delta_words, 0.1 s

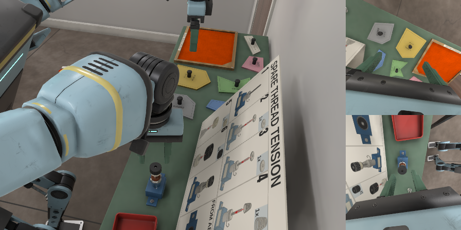R -26 482 371, 0 100 0, -100 0 -2, 42. L 75 423 786, 0 100 0, 6 0 100, 110. Camera 602, 2 69 72, 100 -3 0

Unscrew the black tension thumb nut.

R left 1 tipaway 0 close 3 L right 0
